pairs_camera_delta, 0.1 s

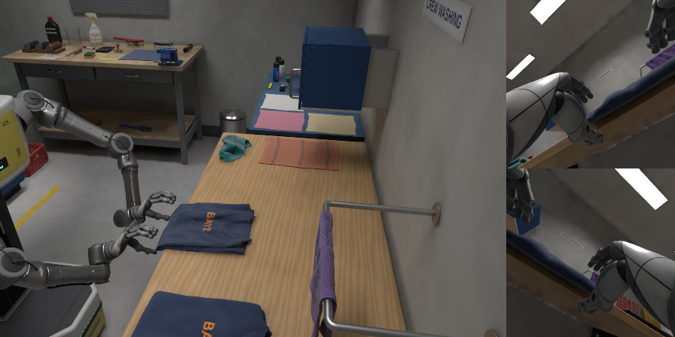R -361 265 1423, 98 19 -6, 13 -85 -52, 74, tips 11 6 134, 25 96 135, 7 96 135, -11 97 132. L -332 168 1589, 98 19 -5, -13 84 52, 74, tips 11 -6 134, 25 -96 135, 6 -96 135, -11 -96 131. Base. Camera 1749, 1 -86 -51

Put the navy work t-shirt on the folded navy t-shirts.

R: position x=+18 y=+2 z=-2 rotation rx=+0.2 ry=+0.2 rz=-0.3 grip=+1 thumb thumb_x=+0 thumb_y=+0 thumb_z=+0 index index_x=+0 index_y=+0 index_z=+0 middle middle_x=+0 middle_y=+0 middle_z=+0 ring ring_x=+0 ring_y=+0 ring_z=+0 | L: position x=+17 y=+3 z=-4 rotation rx=-0.3 ry=+0.2 rz=-0.2 grip=+1 thumb thumb_x=+0 thumb_y=+0 thumb_z=+0 index index_x=+0 index_y=+0 index_z=+0 middle middle_x=+0 middle_y=+0 middle_z=+0 ring ring_x=+0 ring_y=+0 ring_z=+0
